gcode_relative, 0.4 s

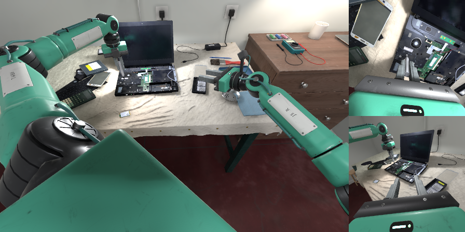R 609 333 189, -1 97 -26, 100 0 0, 40. L 472 758 108, 1 -2 -100, 87 -50 2, 12. Camera 112 56 578, 48 44 -76, 67 -74 0

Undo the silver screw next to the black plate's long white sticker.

T2 G91 G1 X-0.6 Y-1.2 Z-2.0 A0.2 B0.8 C40.0 S0.4
